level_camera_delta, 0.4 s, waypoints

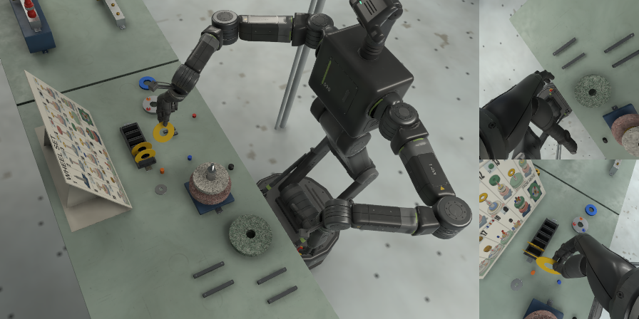R -123 1252 991, -4 88 -47, -48 39 78, 0, tips 15 41 124, 23 54 125, 6 53 126, -10 42 56, -22 42 51. L 319 1248 606, -43 65 62, -32 -76 57, 96, tips 15 31 111, 21 -125 111, 4 -125 113, -13 -125 109, -30 -120 89. Base. Camera 2294, 9 82 56, 99 -11 0

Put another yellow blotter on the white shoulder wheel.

R556488464461491467500t500509497i499497499m500494497r500500500l500500500 L500500500500500500500t500500500i500500500m500500500r500500500l500500500 B500500500
